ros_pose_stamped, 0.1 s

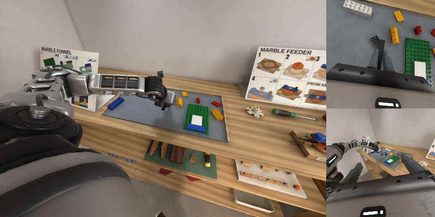R 370 -212 1134, 18 98 -10, 98 -18 1, 110. L 470 375 870, 60 24 -77, 37 -93 0, 15. Base. Head 43 40. Camera 103 58 1237, 56 52 -64, 68 -74 0
right_pose: {position: {x: 0.3704, y: -0.2118, z: 1.1338}, orientation: {x: -0.566, y: -0.478, z: -0.519, w: 0.427}}
right_gripper: {position: 0.1100}
left_pose: {position: {x: 0.4696, y: 0.3753, z: 0.8702}, orientation: {x: -0.923, y: -0.176, z: -0.335, w: 0.065}}
left_gripper: {position: 0.0149}
base: {forward: 0.0000, left: 0.0000, turn_left: 0.000}
head: {pan: 0.744, tilt: 0.701}

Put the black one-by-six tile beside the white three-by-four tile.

right_pose: {position: {x: 0.3703, y: -0.2121, z: 1.1337}, orientation: {x: -0.565, y: -0.478, z: -0.519, w: 0.427}}
left_pose: {position: {x: 0.5146, y: 0.3257, z: 0.8701}, orientation: {x: -0.920, y: -0.192, z: -0.334, w: 0.071}}
left_gripper: {position: 0.0070}
base: {forward: -0.0001, left: 0.0000, turn_left: 0.000}
head: {pan: 0.742, tilt: 0.700}
